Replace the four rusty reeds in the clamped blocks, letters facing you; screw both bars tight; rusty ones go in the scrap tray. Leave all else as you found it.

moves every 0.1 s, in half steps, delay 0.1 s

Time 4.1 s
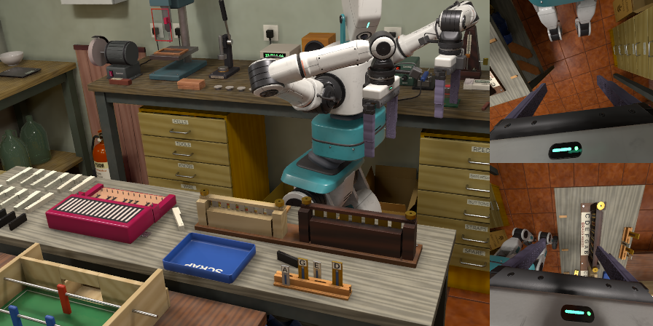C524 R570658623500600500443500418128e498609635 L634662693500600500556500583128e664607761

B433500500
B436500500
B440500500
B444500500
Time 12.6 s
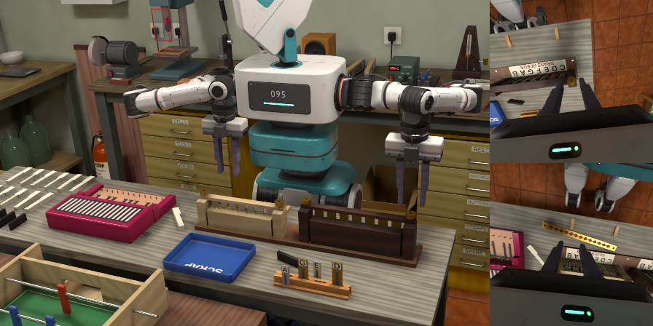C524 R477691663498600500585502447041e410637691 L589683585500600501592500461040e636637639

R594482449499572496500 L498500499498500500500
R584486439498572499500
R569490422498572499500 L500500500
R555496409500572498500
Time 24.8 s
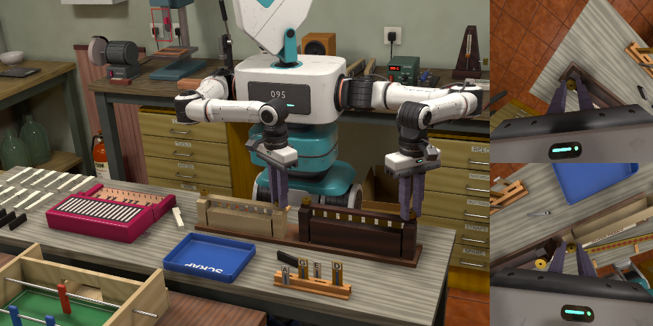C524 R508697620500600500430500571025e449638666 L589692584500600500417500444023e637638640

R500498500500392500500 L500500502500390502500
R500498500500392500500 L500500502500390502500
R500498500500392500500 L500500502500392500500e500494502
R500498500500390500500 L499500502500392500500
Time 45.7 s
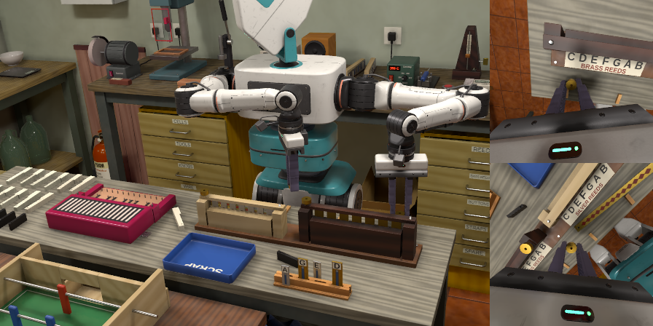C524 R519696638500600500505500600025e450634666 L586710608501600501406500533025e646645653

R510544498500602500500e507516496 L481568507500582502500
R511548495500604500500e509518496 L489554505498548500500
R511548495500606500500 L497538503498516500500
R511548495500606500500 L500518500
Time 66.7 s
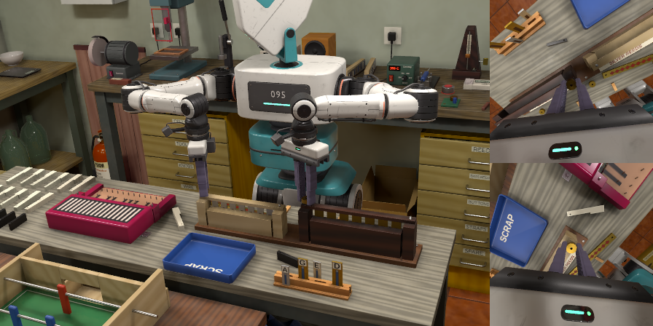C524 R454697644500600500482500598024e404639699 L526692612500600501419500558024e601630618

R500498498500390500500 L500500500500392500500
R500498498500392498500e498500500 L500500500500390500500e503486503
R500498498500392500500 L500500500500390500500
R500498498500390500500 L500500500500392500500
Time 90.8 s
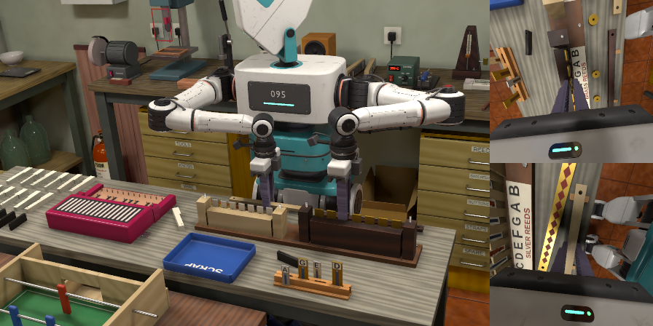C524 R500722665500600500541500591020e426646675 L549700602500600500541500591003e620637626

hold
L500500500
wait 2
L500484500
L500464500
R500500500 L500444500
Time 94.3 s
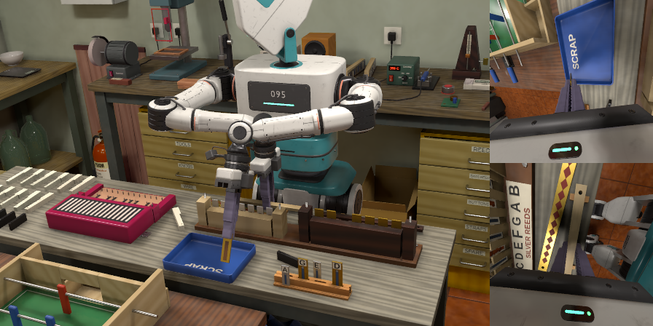C524 R500723665500600500541500591020e426645675 L473700584482590461538543582002e560634616

L500522502
L500532500
L500534500
L500530500
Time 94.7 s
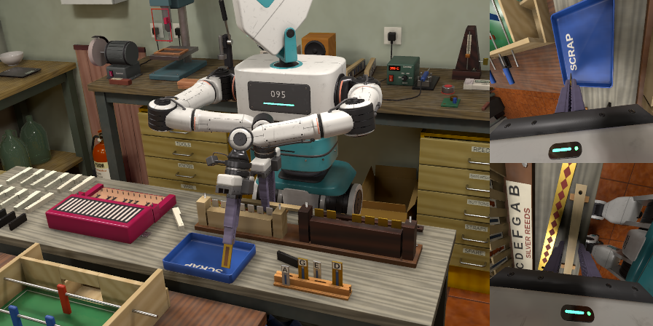C524 R500723665500600500541500591037e426645675 L473706584482590461538543582002e560637616

L500520500500500500540
L500508500498500500540
L500502500498500500540
L500500500500500500540
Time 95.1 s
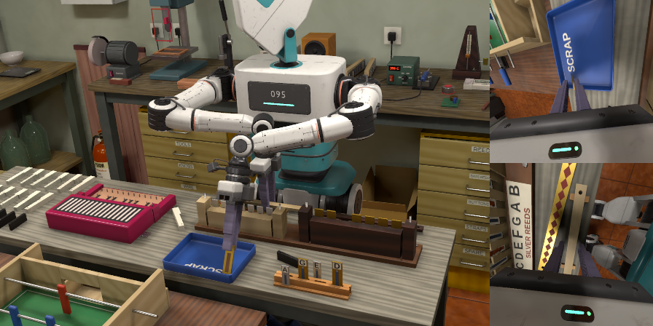C524 R500723665500600500541500591037e426645675 L473709584481590460538544581037e560638615

L500500500502500500539
hold
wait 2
R500498500 L500498502
R500484500 L503486505
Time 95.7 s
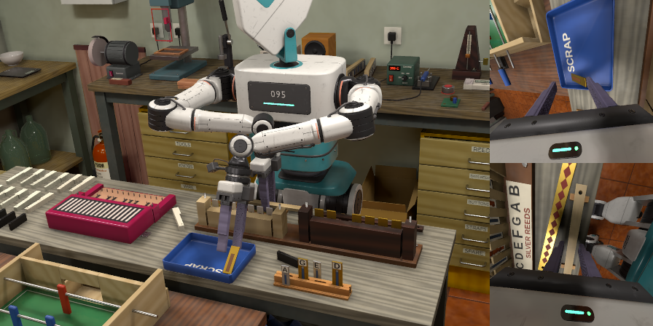C524 R500723665500600500541500591037e426645675 L473709584482590461538543582076e560638615

R500464500500500500488 L507470511500498502460
R503436497 L508450515506480507460
R505412497 L508438516512462514460
R507400496 L509448510517452516500
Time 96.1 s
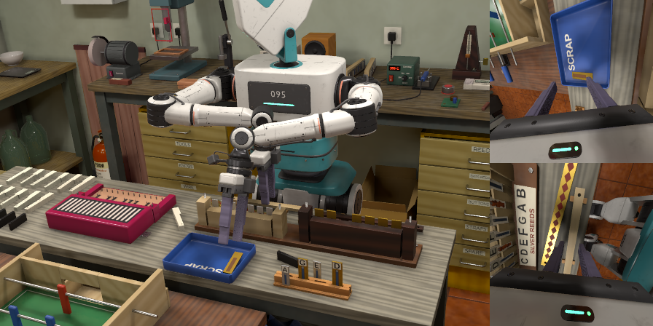C524 R501712664500600500541500591025e426638676 L474700587482591462528542586075e562633616

R506402492 L510466499519448518460e505480503
R497416474 L515478492519446516480e502490501
R486436452 L523486486517444516500e510500498
R471466429 L532496479519438518500
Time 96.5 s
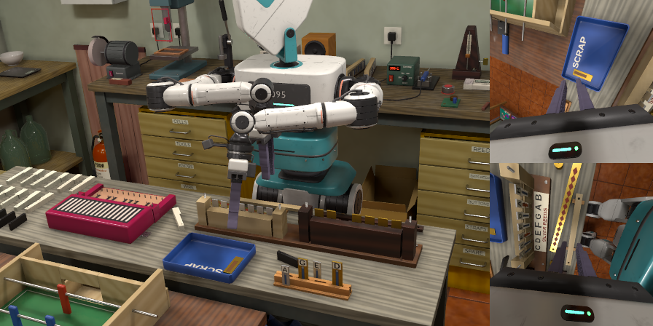C524 R501692660500600500541500591025e427629677 L477693586485593467486531594024e563631616

R463490412 L541500473521430517500
R459500405 L546502470521422517500
R460504407 L548502469521416517500
R465512418 L550502469523412517500
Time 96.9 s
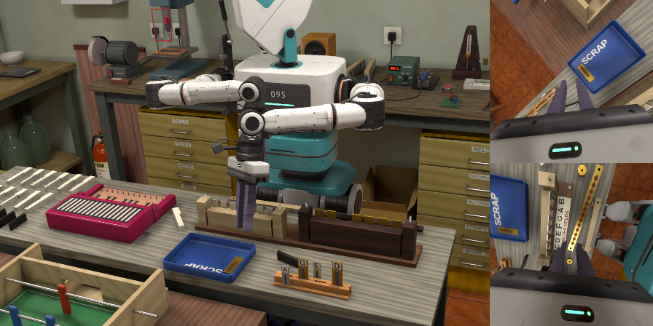C524 R493689641500600501541499591025e428631676 L487693580488596474434512574024e569633614

R471524437 L551502466522410515500
R484548463 L552502468519412512500
R494568485 L552500468519412510500
R499562496 L550500469518410508500
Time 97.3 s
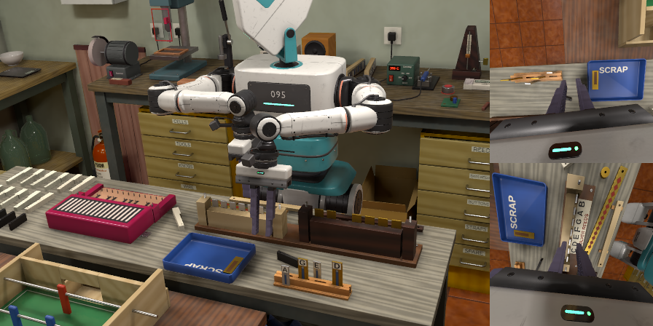C524 R488697630500600501541499591025e428636675 L498693573492598483401495516024e573634614

R500542500498500500476 L552500468516410506500
R500520500 L552500468516410504500
R502506500 L551500466515410502500
L548502469514412498500
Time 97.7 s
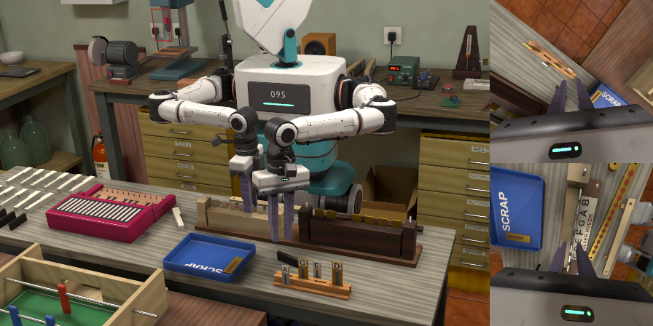C524 R488704629500600500541500591018e428639675 L510693566496600493415493448024e573635614

L544502472512418497500
L534500479508438498500
L521500486503460497500
L511500493501482498500
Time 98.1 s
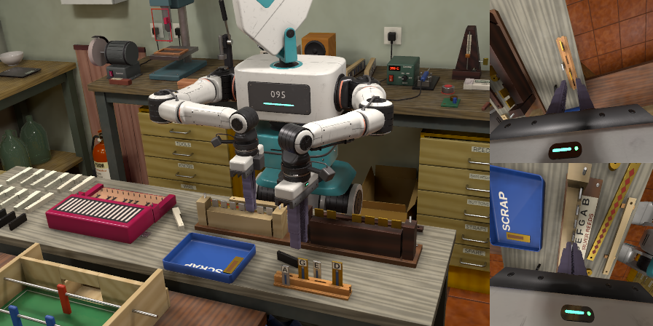C524 R488704629500600500541500591002e428639675 L518693561499600500454499411024e571635614

hold
L500500500500500500500
hold
hold
R500484500 L500512500
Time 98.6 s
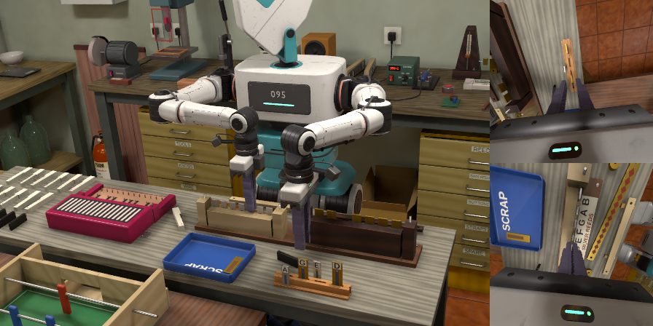C524 R488704629500600500541500591002e428639675 L519693560500600500459500409024e571635614

R500468500 L500526500
R500450500 L500544500500498500500
R500438500500500500500 L500554500
R500428498494500501500e505454505 L500546500
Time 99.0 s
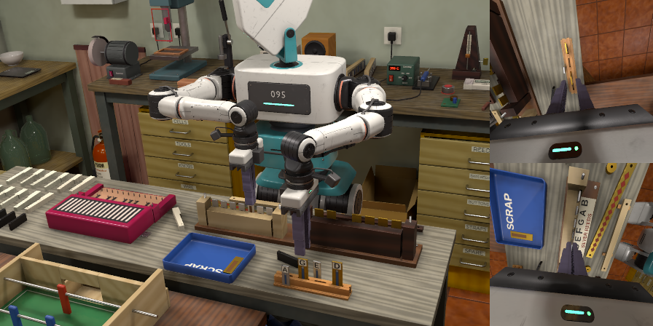C524 R488696629500600500541500591002e429634675 L519701560500600500460500409024e572639613

R495426497491500504500 L500532500500500500476
R483436490487500507500 L500516500
R467452477485502508500
R445474463485502506500
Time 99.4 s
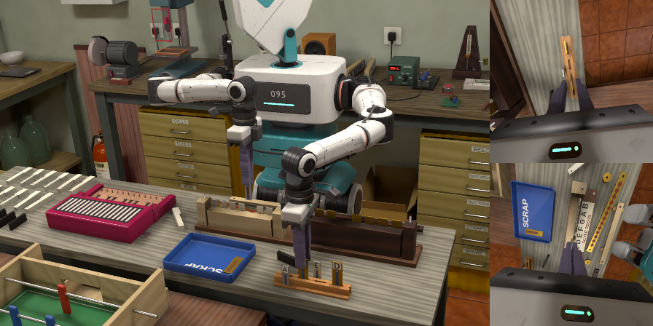C524 R485681627496600492541509591002e428625678 L519707560500600500460500409017e572641613

R426492453485500506500
R416500447484500508500
R413500444482500509500
R411500442482500509500
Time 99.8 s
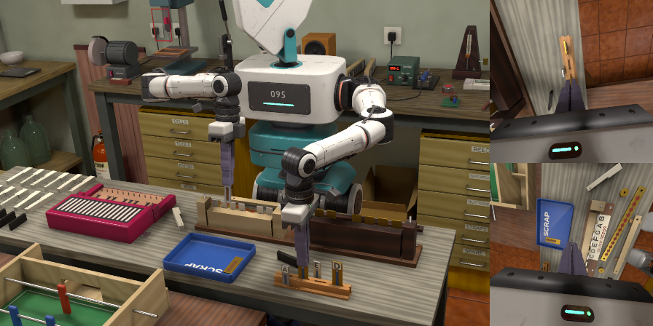C524 R469679617491598480540522589002e421626683 L519707560500600500460500409003e572641613

R409500443482502509500
R411502444480502509500
R416508445482500509500
R431534456485500508500
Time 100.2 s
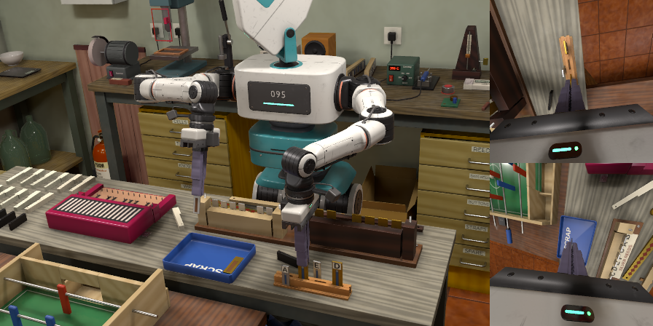C524 R449679604485593467539537584002e415628687 L519706560500600500460500409002e572641613

R448564468489502505500
R473584482493500504500
R493588496
R500568500
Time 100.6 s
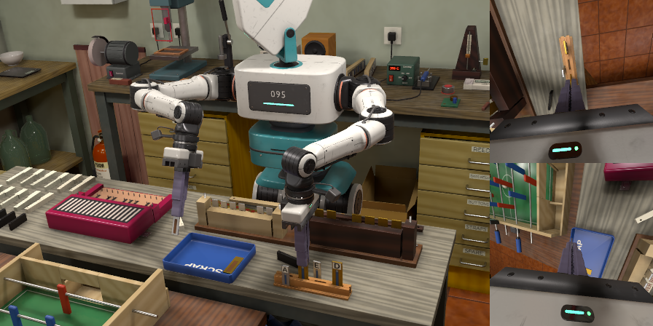C524 R440694598481590461538544582002e412637688 L519706560500600500460500409002e572641613

R500544502
R500520502
R500506500
hold
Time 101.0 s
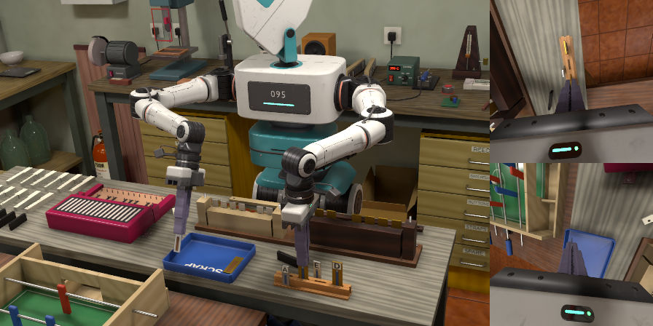C524 R440702598481590460538544582002e412640688 L519706560500600500460500409002e572641613

hold
R500510500 L500484500
R500520502 L500466500
R500530502 L500450500
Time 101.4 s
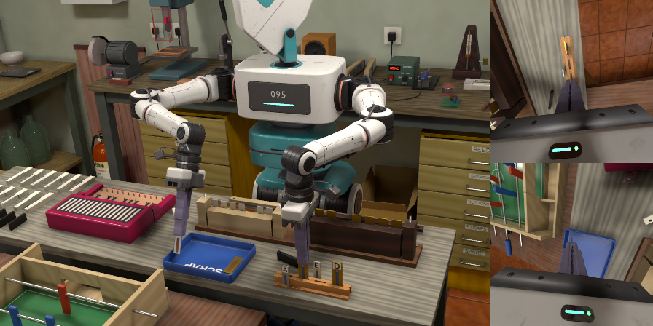C524 R440705598481590461538544582002e412641688 L519703560500600500460500409002e572640613

R500536500 L500442500
R500530500 L500436502500502500500
R500520500500500498540 L501438506500510500500
R500510500500500498540 L509446518500536500500
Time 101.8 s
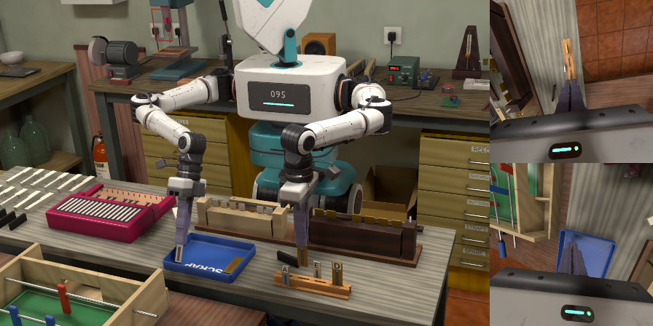C524 R440711598482590460538543582002e412644688 L519690561500600500457500410002e571633614

R498502500500500500540 L514452531500564500500
R500500500500500502540 L519450541500584500500e547472505
R500500500500500500540 L522446546500596500500
R500498500500500500540 L526448551502600500500
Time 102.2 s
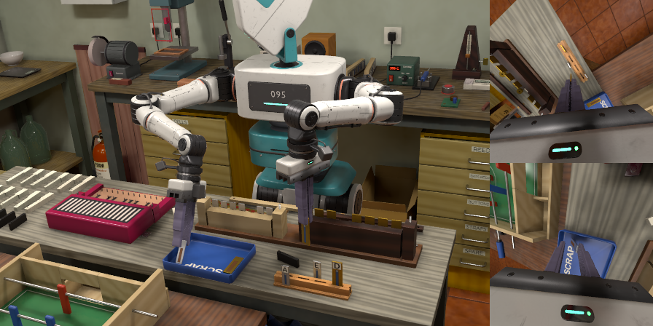C524 R440712598482590461538543582051e412645688 L523678569500600499413499451002e581628615

R500498500500500500525e499492502 L527456551501600498500
L534468551500602498500e554480511
L543478553502602500500e564486515
L547490556502600500500e566496516
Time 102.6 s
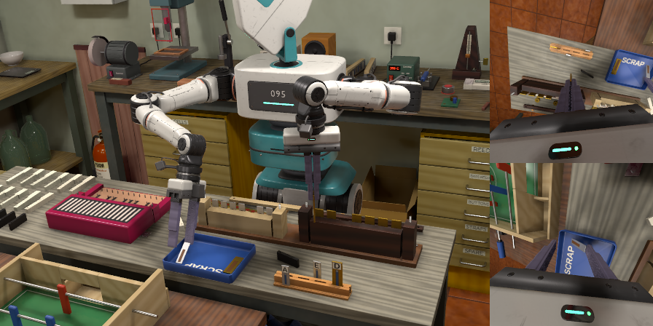C524 R440711598482590461538543582076e412644688 L531671581500600499403500526002e593624617

R500498502 L550496557502600500500e567494520
R502486508 L552500557502602500500e568500522
R505470511500502500460 L551500555502600500500
R508446516504500499460 L548502552501592498500
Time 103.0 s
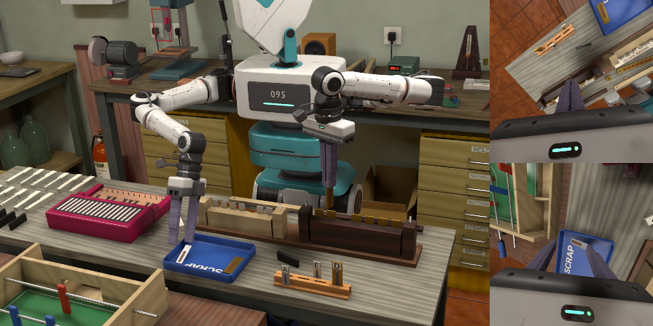C524 R440708600482590461539543581076e411642689 L542670593499600499449500586002e608625622

R511424518507500496460 L542504545501584498500
R514416523513500495500 L531512533501576498500
R523426531519498493460 L520526520502570500500
R538454550518498491474 L511542510502570500500
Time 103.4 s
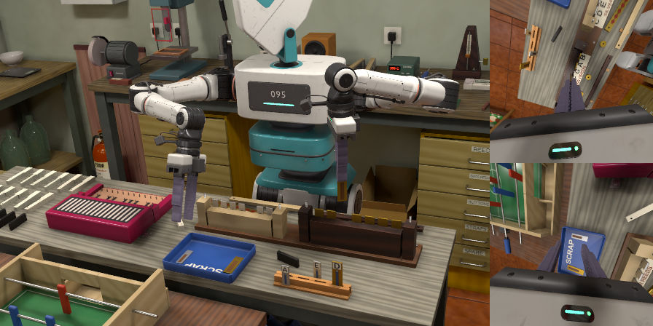C524 R444691605486594469539534585036e412634688 L549673601500600500507500600002e616629625

R550482568518500491500 L503552503502568500500e513520503
R557496578518500491500 L500548502500546500500
R563500583518500491500 L500538500500520500500
R563502583519500493500e500490502 L500520500
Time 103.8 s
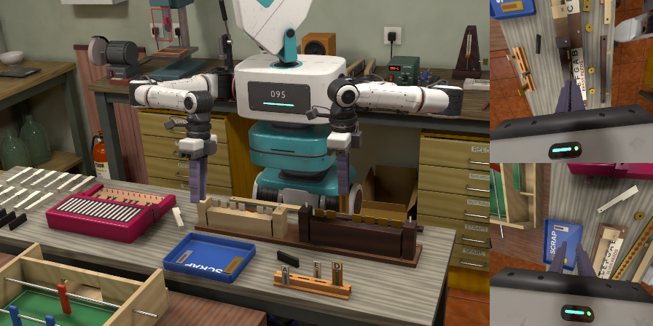C524 R456689622492598482541520589024e412632690 L549684602500600500541500591002e619633625

R560504580519500493500
R551516570516500492500 L500500500
R538530552516500492500
R522552529515500492500
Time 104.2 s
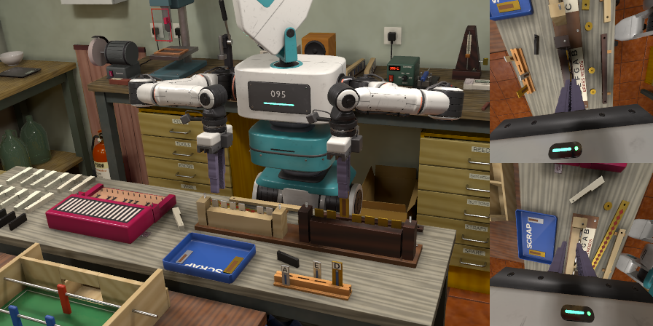C524 R467692637497600494541507591024e412632689 L549684602500600500541500591002e619633625

R509566512513498495500
R501556504
R500538500501500498476
R500520500
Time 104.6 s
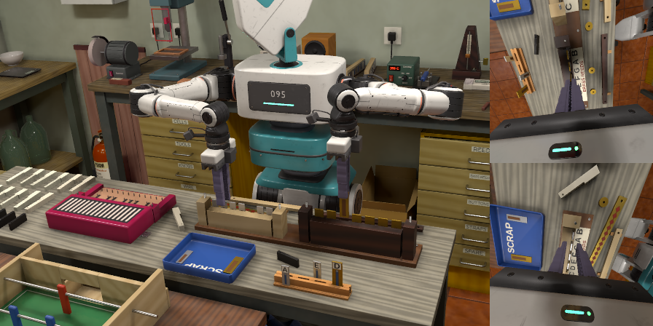C524 R468704638500600500541500591024e412639688 L549684602500600501541500591002e619633625

R500506500500500500500
hold
hold
hold
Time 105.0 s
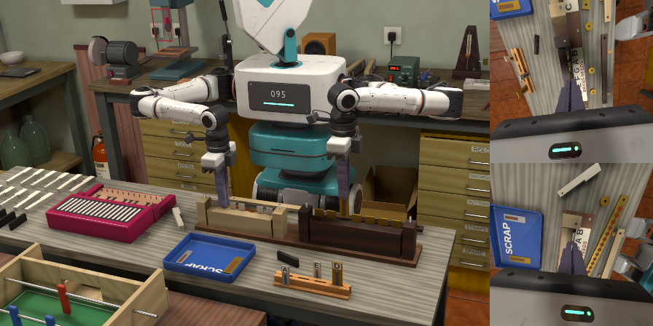C524 R468704638500600500541500591002e412639688 L549684602500600501541500591002e619633625

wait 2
R500486500 L498504500
R500470500 L498510500
R500452500 L498512500
R500442498 L500512500498500500500
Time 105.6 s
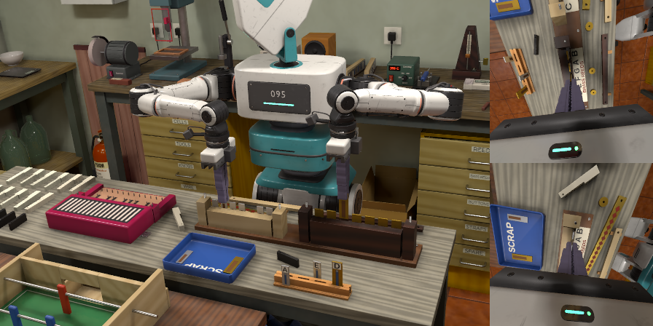C524 R468698638500600500541500591002e412636688 L549686602500600501541499591002e619634625

R493442487493500504500 L500508498
R484450471485502508500 L499504496
R474470449482502509500 L500504498
R465490428482500509500 L500506498
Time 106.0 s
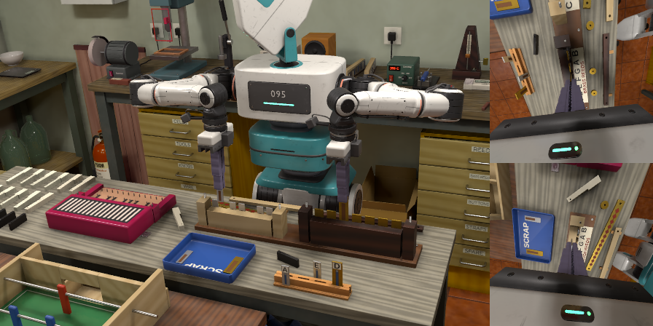C524 R465688632496599491541510591002e413631688 L549687601500600500541500591002e619635625

R460500415480500509500 L500506498
R456500408476502510500e509494494
R453498407476502510500
R453498407476500510500
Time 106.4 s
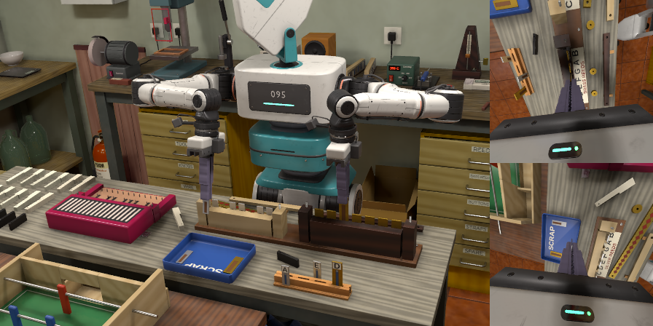C524 R455687612489596475541527587002e415630686 L549688601500600500541500591003e619635625

R456514410476500510500
R460530417478500510500
R473556443485500508500
R486574470491500504500
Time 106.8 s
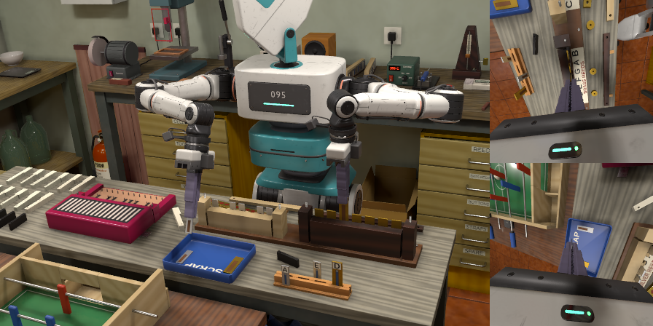C524 R447694595482591462538542582002e417635683 L549688601500600500541500591003e619635625

R496564491
R500542498
R500520500
hold
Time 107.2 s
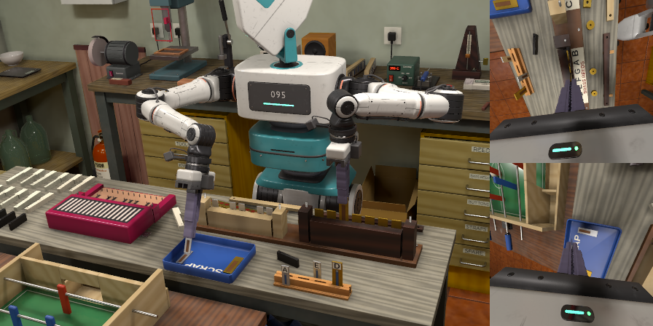C524 R447704594481590460538544581002e417640683 L549688601500600500541500591003e619635625

hold
R500510502 L500514500
R500522500 L500530500
R498534500 L500544500
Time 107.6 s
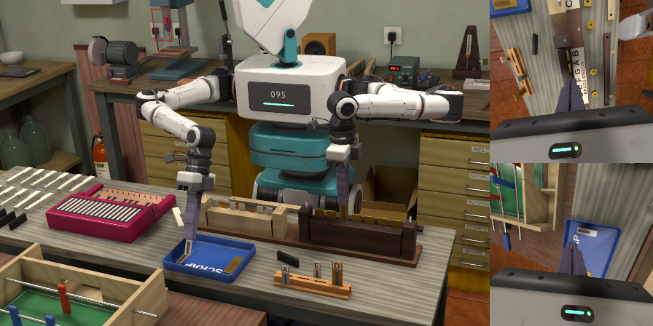C524 R447706594481590460538544581002e417641683 L549691602500600500541500591003e619636625

R500536500 L500546500
R500530500 L500536500
R500520500500500500540 L500524500500500500521
R500510500500500500540 L500512500
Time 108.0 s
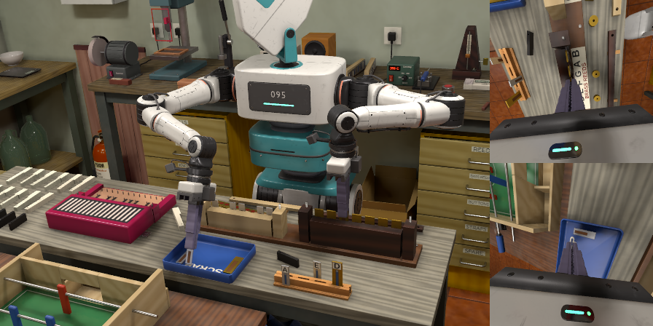C524 R447713594481590460538544581002e417644683 L549700602500600500541500591003e620639625

R500502500500500500540
R500500500500500500540
R500500500500500500540
R500500500500500500540 L500500500
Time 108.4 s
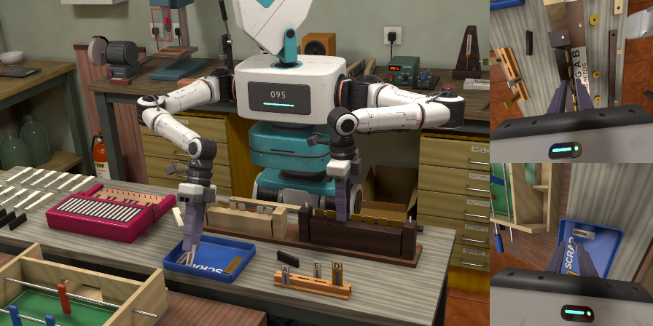C524 R447713594481590460538544581042e417644683 L549700601500600500541500591024e620639625

R500500500500500500534
hold
hold
hold
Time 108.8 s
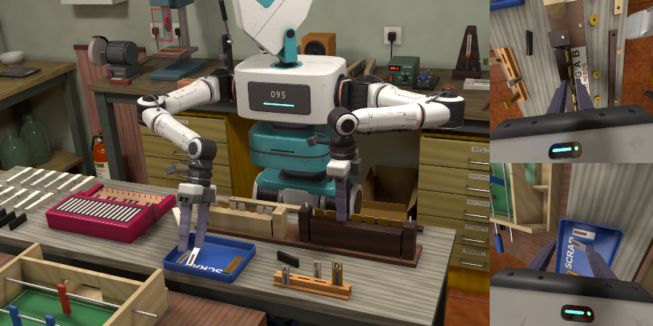C524 R447713594481590460538544581076e417644683 L549700601500600500541500591024e620639625

R500496502 L500498500
R504484507 L500484500
R505466513500500500461 L500468500
R506438517503500497500 L504446499e496474501
R508414516505500497500 L509432496
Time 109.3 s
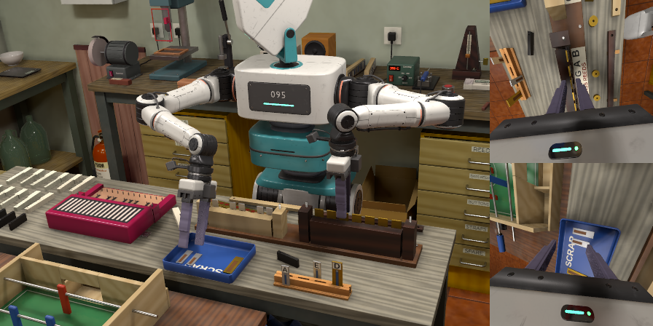C524 R447708596482590461538543582076e416640684 L549695601500600500541500591024e620637626

R507402511509500496500 L531444486
R502404510513500495500 L556468475
R499418529513500495500 L574486467
R496440557513500495500 L582498465
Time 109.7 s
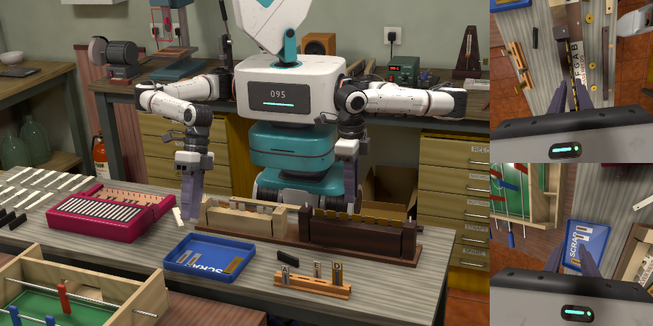C524 R448687599485593467540536585037e417630685 L558685597500600500541500591024e625635630

R490468583513500495500 L573512469
R488490598513500495500 L558526475
R488502604513502495500 L531548486
R489504608513502495500 L511564493
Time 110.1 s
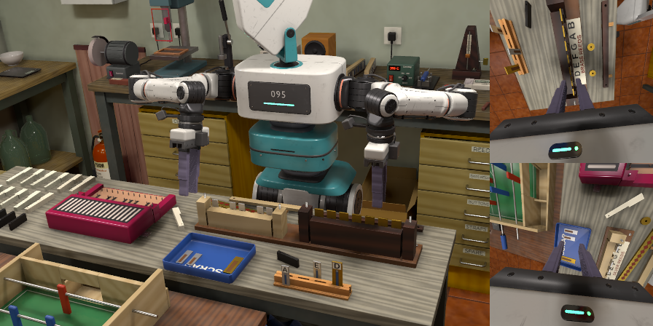C524 R446680618489596476541527587037e408629695 L572688591499600500541500591024e632639635

R489502610513500495500e459498564 L502558500
R487502611513500495500 L498540500500500500476
R487504611515500494500 L498520500
R489504608515500494500
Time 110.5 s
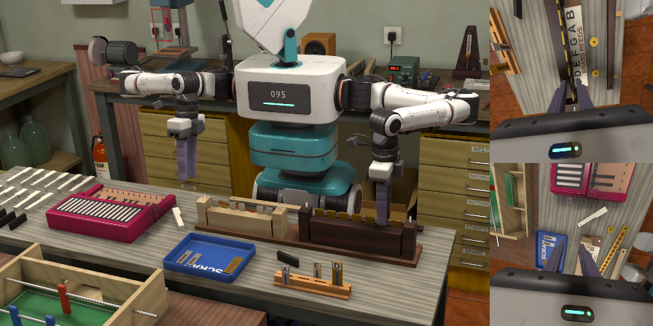C524 R444681642493598484542517589037e399629710 L573700591500600500541500591024e633642636

R489502610515500494500
R489502610513500495500
R488502606513502495500
R488502600513502495500
